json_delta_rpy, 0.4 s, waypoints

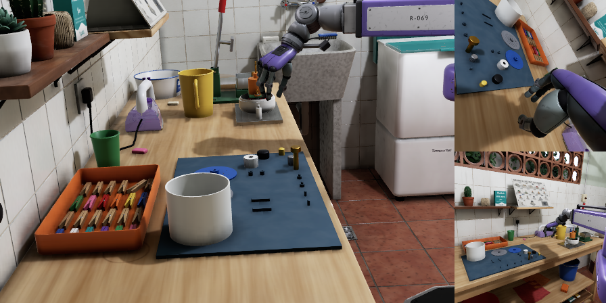R 487 -386 152, 11 -16 -98, 98 18 8, 34, tips 15 23 122, 24 72 123, 6 73 123, -9 31 78, -18 32 70. Base. Camera 1371 894 513, -47 -82 -32, -86 51 -6

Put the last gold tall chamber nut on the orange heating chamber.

{"arm": {"position": {"x": 37.0, "y": 100.5, "z": -21.4}, "rotation": {"roll": -3.5, "pitch": 0.8, "yaw": 26.8}, "thumb": {"thumb_x": 0.1, "thumb_y": -0.1, "thumb_z": 0.0}, "index": {"index_x": 0.0, "index_y": 0.1, "index_z": 0.0}, "middle": {"middle_x": 0.0, "middle_y": 0.1, "middle_z": 0.0}, "ring": {"ring_x": 0.1, "ring_y": -0.2, "ring_z": -0.6}, "little": {"little_x": 0.2, "little_y": 0.1, "little_z": 0.2}}}
